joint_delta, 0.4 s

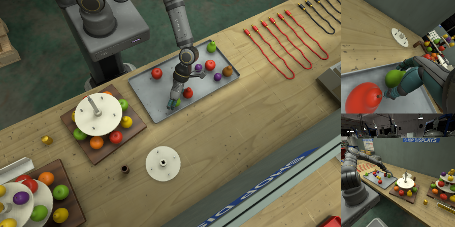R joints -66 60 -49 95 6 39 88, 507 127 30, 0 0 -100, 53 -85 0, 62, tips 12 1 105, 18 76 106, 3 76 105. Torso joints 579. Base. Camera 833 -153 909, -30 24 -92, 51 86 6

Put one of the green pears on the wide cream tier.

R500499499500500501499465t500512500i500481500m500480500
